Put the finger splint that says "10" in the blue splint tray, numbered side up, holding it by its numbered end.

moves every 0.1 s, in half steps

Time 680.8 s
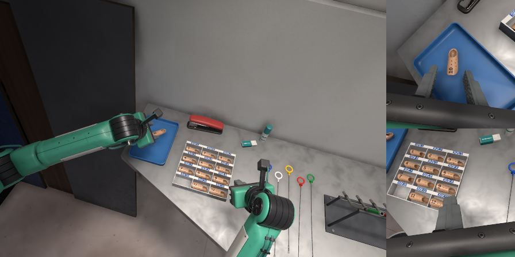C554 R554677328488577563598500519000e532708244 L484695385531579553541539418043e381676329

L479412466
L481412468
L485428475
L489448482
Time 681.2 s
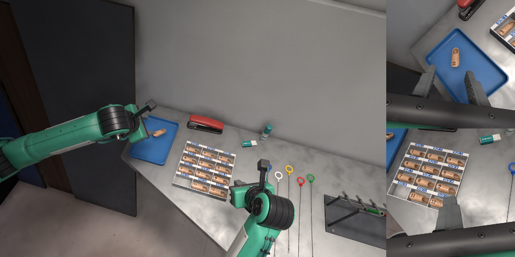C554 R554677328488577563598500519000e532708244 L480677378531579553541539418048e380671333

L494472491
L497488497500500500503
hold
hold
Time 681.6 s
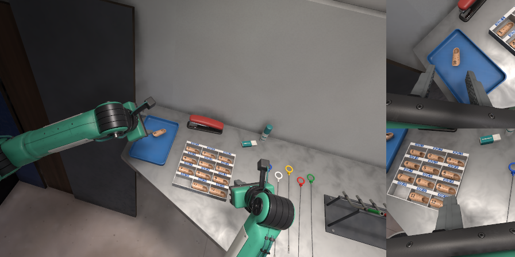C554 R554677328488577563598500519000e532708244 L479675377531579553541539418051e380670334

hold
hold
hold
hold
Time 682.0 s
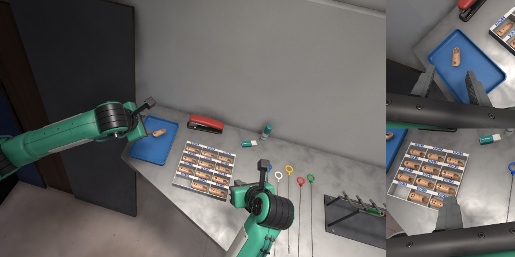C554 R554677328488577563598500519000e532708244 L479675377531579553541539418051e380670334

hold
hold
hold
hold
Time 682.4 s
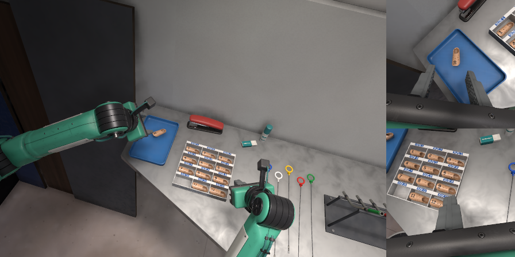C554 R554677328488577563598500519000e532708244 L479675377531579553541539418051e380670334

done
